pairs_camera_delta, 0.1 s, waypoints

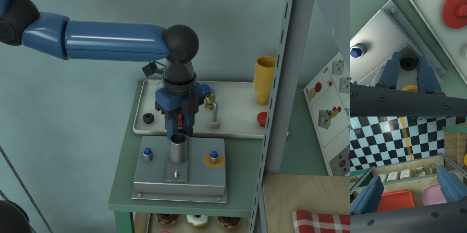R -155 281 486, 1 79 62, 9 -62 78, 94. L 11 36 953, 1 78 62, 81 -37 46, 32. Base. Camera 682, -1 -79 -62

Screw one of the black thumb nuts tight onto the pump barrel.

R: position x=+0 y=+0 z=+0 | L: position x=+0 y=+1 z=+0 rotation rx=-0.2 ry=-13.0 rz=-10.2 | base forward=+0 left=+0 turn_left=-0.1
